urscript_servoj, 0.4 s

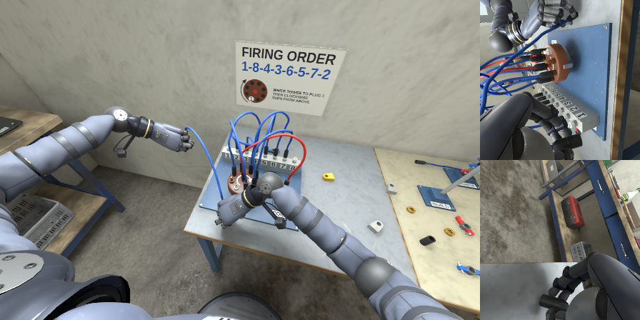R joints 36 8 -60 90 70 -74 -82, 382 125 29, 19 27 -94, -72 70 6, 13, tips 15 31 125, 24 58 126, 6 59 126, -10 40 66, -21 39 60. L joints 44 71 -50 93 120 -52 -131, 570 335 177, 76 -17 -63, 34 93 16, 10, tips 15 -31 124, 24 -57 126, 6 -56 125, -10 -43 56, -22 -42 51. Torso joints 707. Base. Camera 127 20 637, 65 16 -74, 24 -97 0
servoj([0.6303, 0.1404, -1.0504, 1.5723, 1.2264, -1.2953, -1.4318]) # right
rq_move(220) # right
set_thumb([0.015, 0.031, 0.125]) # right
set_index([0.024, 0.058, 0.126]) # right
set_middle([0.006, 0.059, 0.126]) # right
set_ring([-0.010, 0.040, 0.066]) # right
set_little([-0.021, 0.039, 0.060]) # right
servoj([0.7726, 1.2392, -0.8661, 1.6211, 2.0934, -0.9030, -2.2858]) # left
rq_move(228) # left
set_thumb([0.015, -0.031, 0.124]) # left
set_index([0.024, -0.057, 0.126]) # left
set_middle([0.006, -0.056, 0.125]) # left
set_ring([-0.010, -0.043, 0.056]) # left
set_little([-0.022, -0.042, 0.051]) # left
set_torso([0.707])
set_base([0.000, 0.000, 0.0000])

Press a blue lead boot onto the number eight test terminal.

rq_move(255) # right
set_thumb([0.016, 0.039, 0.122]) # right
set_index([0.023, 0.052, 0.124]) # right
set_middle([0.006, 0.054, 0.124]) # right
set_ring([-0.011, 0.040, 0.066]) # right
set_little([-0.021, 0.039, 0.059]) # right
servoj([0.7725, 1.2393, -0.8657, 1.6208, 2.0945, -0.9035, -2.2859]) # left
rq_move(255) # left
set_thumb([0.017, -0.049, 0.118]) # left
set_index([0.022, -0.047, 0.122]) # left
set_middle([0.006, -0.047, 0.121]) # left
set_ring([-0.010, -0.043, 0.055]) # left
set_little([-0.021, -0.041, 0.051]) # left
set_base([0.000, 0.000, -0.0001])
